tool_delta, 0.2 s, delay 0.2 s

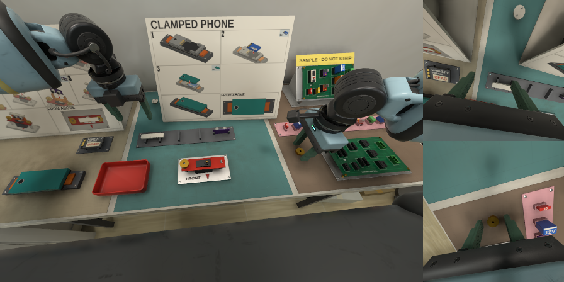R 278 390 231, 0 100 0, -7 0 100, 46. L -240 333 319, 0 100 0, 100 0 9, 80. Base. Camera 410, 0 83 56, 100 0 0

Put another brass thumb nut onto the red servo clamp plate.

R500500512500500497454 B500500500
